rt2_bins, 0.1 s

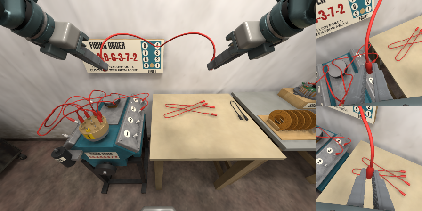R 534 -202 430, 67 24 -71, 34 -94 0, 14. L 534 205 430, 67 -24 -70, -34 -94 0, 14. Base. Head 0 40. Camera 140 0 573, 76 0 -65, 0 -100 0

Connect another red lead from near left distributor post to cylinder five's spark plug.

0 128 128 128 128 128 128 255 128 128 128 128 128 128 255 117 150 128 128 128
